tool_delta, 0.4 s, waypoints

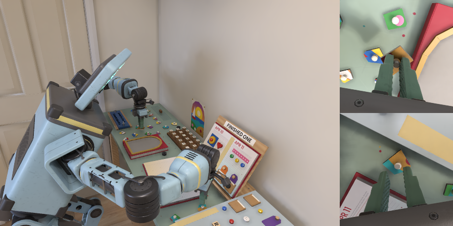R 141 715 722, 0 100 0, -43 0 -90, 21. L -169 690 1287, 1 100 0, 45 0 -89, 11. Base. Camera 769, 0 42 91, 100 -1 0

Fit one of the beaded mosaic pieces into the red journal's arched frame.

R500500500 L435606499499499570497 B500500500
